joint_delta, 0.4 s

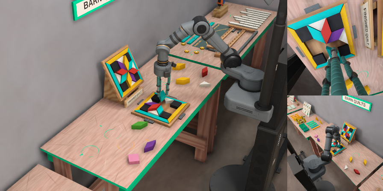R joints 13 -49 35 96 -15 57 -92, 530 196 91, 0 0 -100, 92 40 0, 44. Torso joints 764. Base. Camera -423 1917 1377, 44 -70 -55, -85 -53 0

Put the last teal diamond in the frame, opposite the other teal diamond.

R503497512505506480506495
